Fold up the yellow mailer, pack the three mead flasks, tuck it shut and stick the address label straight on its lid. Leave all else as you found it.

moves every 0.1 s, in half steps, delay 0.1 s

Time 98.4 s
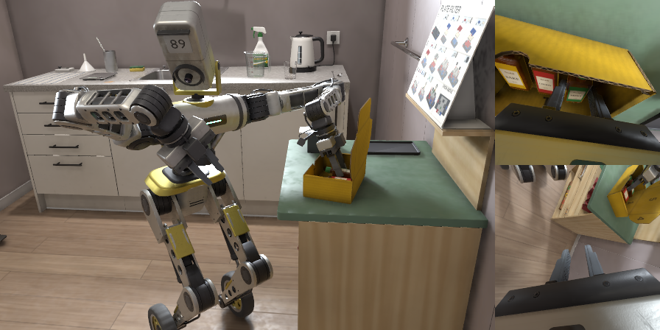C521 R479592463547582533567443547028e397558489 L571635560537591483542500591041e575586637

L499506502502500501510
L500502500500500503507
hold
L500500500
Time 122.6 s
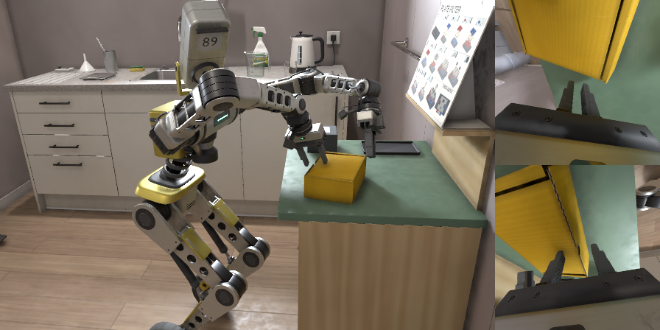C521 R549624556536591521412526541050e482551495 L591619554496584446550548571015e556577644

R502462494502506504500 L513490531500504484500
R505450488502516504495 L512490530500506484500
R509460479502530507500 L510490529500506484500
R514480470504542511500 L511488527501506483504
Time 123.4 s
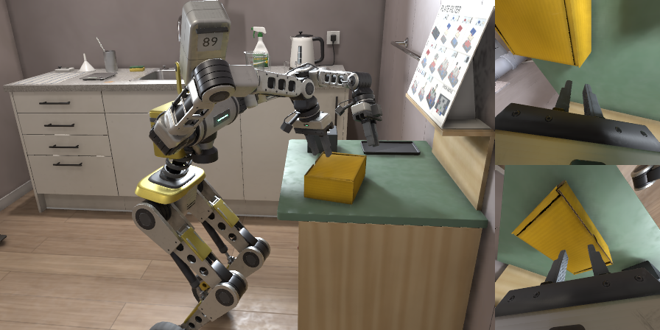C521 R553613546532594510436514576039e479546497 L596614566513582445567534566022e554575658

R514492465504550511500e503490515 L506486518504508485500
R514490465504548511497e506492515 L506486518504508485500
R514490465504548511500e507494516 L503488518503510484500
R512492466504548511497 L503488518501510486500
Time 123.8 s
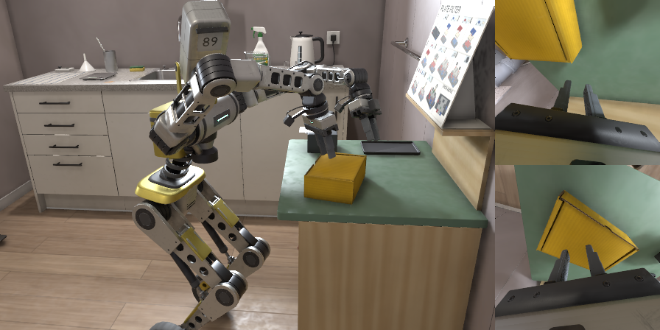C521 R556611538526596502468506595032e480544501 L597611570519582446574524563025e552573662

R513492469504548511500 L506486518503508487500
R512490466504550511496 L504486517504508485504
R512490466504550511500e518510507 L504486517504508485500
R512492466504548511497e519516502 L504486517504510485500
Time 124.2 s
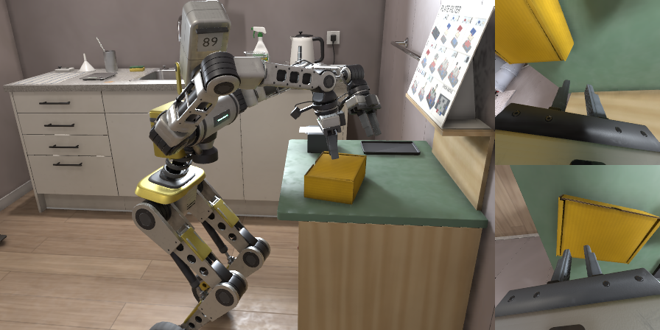C521 R558609532519598498501502600025e482543504 L598608573524581446580515558029e551573666

R514492467504548511500 L504486517504510485500
R513492469504546511500 L504488517501508486500
R506494479504532508500e514512501 L501492511500506490500
R502498491
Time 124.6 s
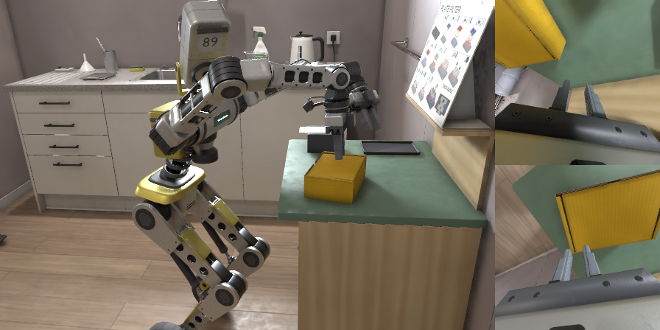C521 R561607524509600496540500592022e487546505 L599605577530578446585504552029e549572670

hold
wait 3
R499500502
hold
hold
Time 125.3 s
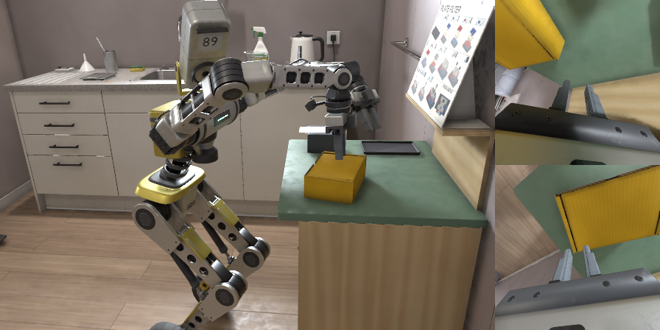C521 R561607523508600497542500591022e487547505 L599605577530578446585503552029e549572670

hold
B493500500
B478500500
B463500500
B454500500
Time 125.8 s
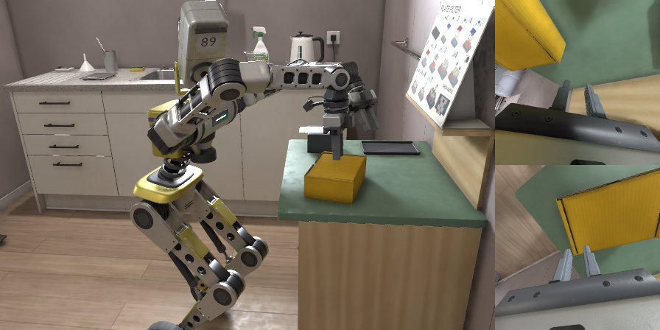C521 R558608525508600497542500591022e484547506 L596605579530579446585503552029e546572672

B454500500
B462500500
B477500500
R503502500
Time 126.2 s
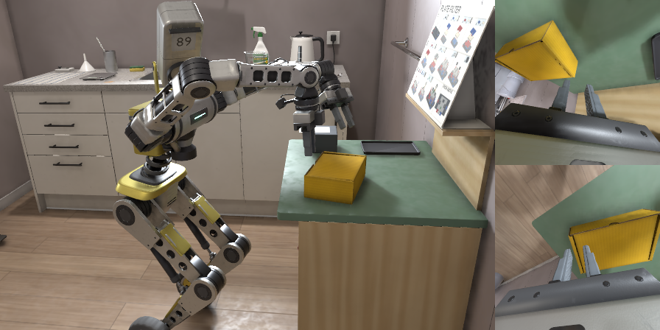C521 R539607533508600496542500591022e466547514 L578604586530578446585503552029e528572679

hold
hold
hold
hold
